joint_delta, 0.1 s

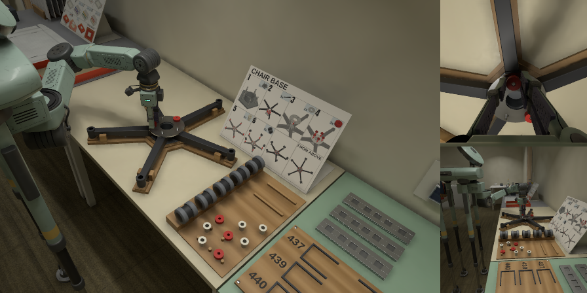R joints -60 97 71 129 72 101 153, 574 -28 83, -1 0 -100, 69 72 0, 27. Torso joints 531. Base. Camera 40 -884 828, 55 51 -66, 71 -70 6

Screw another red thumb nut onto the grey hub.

R504487494500508509586474 B500500500
